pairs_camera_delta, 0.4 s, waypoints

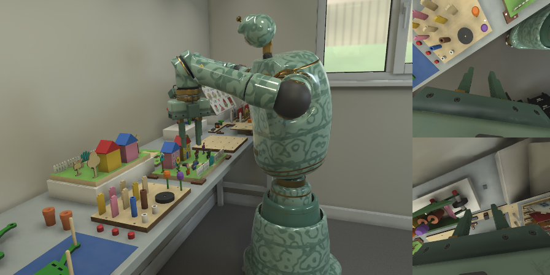R -53 -264 1919, 4 97 24, 50 -23 84, 44. L -43 13 882, 5 97 25, 93 -13 35, 34. Base. Camera 420, -5 -97 -25

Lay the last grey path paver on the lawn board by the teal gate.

R: position x=+7 y=+150 z=+61 rotation rx=+0.4 ry=-0.4 rz=+0.1 | L: position x=+0 y=+0 z=+0 | base forward=+0 left=+0 turn_left=+0.0
